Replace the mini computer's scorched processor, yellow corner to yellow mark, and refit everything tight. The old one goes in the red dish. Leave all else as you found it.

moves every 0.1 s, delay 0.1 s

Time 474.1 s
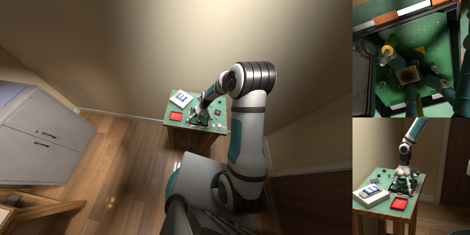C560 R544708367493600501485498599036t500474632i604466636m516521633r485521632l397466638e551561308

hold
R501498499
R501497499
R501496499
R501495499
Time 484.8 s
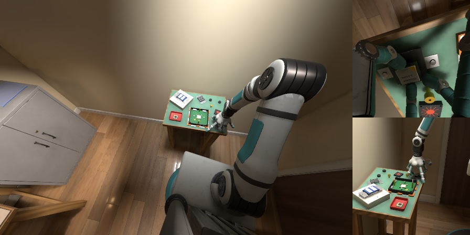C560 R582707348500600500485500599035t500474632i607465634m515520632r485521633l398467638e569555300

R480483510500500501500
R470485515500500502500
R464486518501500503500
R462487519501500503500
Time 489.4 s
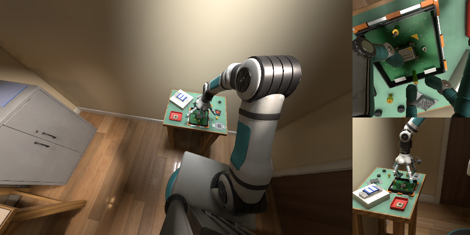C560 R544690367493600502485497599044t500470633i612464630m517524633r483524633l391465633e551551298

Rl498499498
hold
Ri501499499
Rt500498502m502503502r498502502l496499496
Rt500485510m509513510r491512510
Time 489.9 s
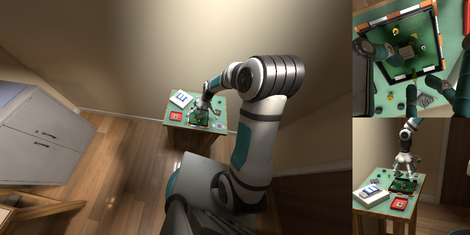C560 R544688367493600501485498599044t500470633i612464630m517524633r483525633l391465633e551550297

R501499499t500467516m522530516r478530516
Rt500454513m530542512r470541512
Rt500458504m527537503r473537503
Rt500471498m516522498
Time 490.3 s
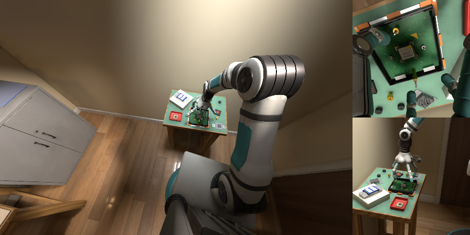C560 R544688367493600501485498599125t500431650i613463629m542558650r458558650l391465633e551550297

hold
hold
hold
hold
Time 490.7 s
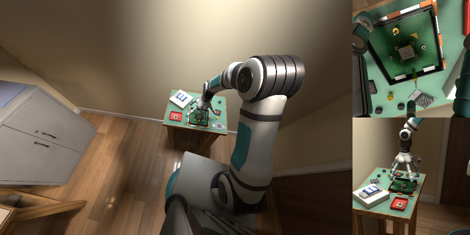C560 R544688367493600501485498599158t500411647i613463629m553572647r448572647l391465633e551550297

R501497500t500508500m498497500r502497500
R501495502500501500500t500512500m496495500r504494500
R502495506500502500500t500512500m495492500r506492500
R503496510500503500500t500509500m494492500r506491500
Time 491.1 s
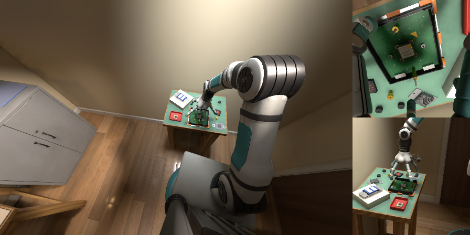C560 R544687368493600501486498599151t500419647i613463629m550568647r451568647l391465633e551550297

R504497513500504500500t500506500m494491500r506491500
R504498515500506500500t500504500m494492500r506491500
R505499517500509500500t500504500m494492500r507491500
R505500519500511500500t500505500m494492500r507491500
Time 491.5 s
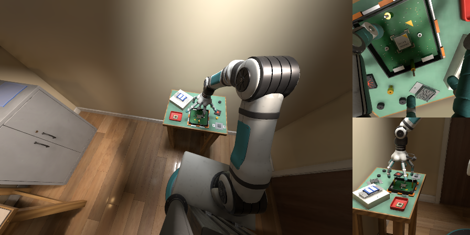C560 R545686373493600501492498600130t500427647i613463629m543559647r457559647l391465633e552552299

R505500521500512500500t500506500m494492500r507491500
R505501521500513500500t500507500m494492500r507490500
R506501521500513500500t500508500m494491500r507490500
R506501520501512500500t500508500m493491500r507490500
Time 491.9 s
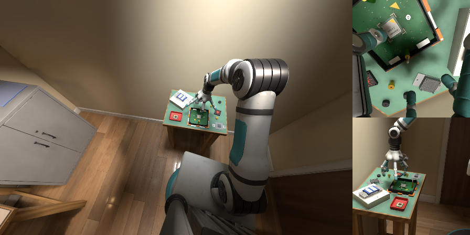C560 R547687383494600502512499599106t500435647i613463629m536549647r466547647l391465633e553557304

R505500520501512500500t500508500m493491500r507491500
R505500521500513500500t500508500m493491500r507491500
R505501521500513500500t500508500m493491500r507490500
R506501520500512500500t500509500m493490500r503496500
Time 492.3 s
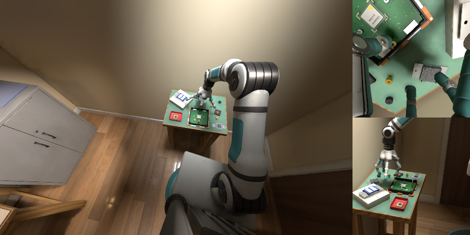C560 R549687391494600503528499596085t500443647i613463629m529540647r473537647l391465633e553562309

R506501520501512500500t500510500m497495500r503496500
R505501521501512500500t500511500m497496500
R505502521501512500500t500511500
R505503520500512500500t500505498i499501501m496494498r504495498l497499497
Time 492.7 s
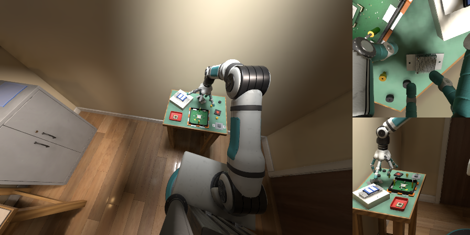C560 R551688401495600504545499589066t500455647i613463629m523532647r477531647l391465633e554568313

R505504519500512500500t500501500i500501500m499499500r500499500l496499496
R505506518501512500500t500501500m500499500
R504507516501510500500t500502501i501500499m501502501
R504508513501507500500m501501500
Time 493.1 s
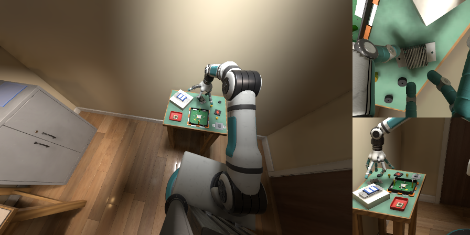C560 R553691410496600505562499579058t500461647i613464629m521529647r478529646l391465633e555576318

R503509509500504500500i500499500
R502509505500503500500
R501507502
R501504501
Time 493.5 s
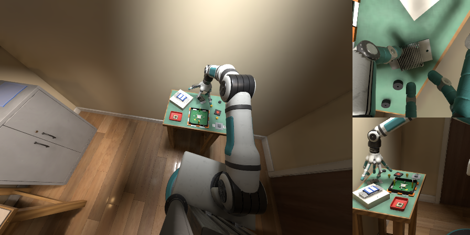C560 R554695414496600505566499575058t500463647i613463629m522530647r478529647l391465633e555583321

hold
R501500499
hold
hold
R500505499
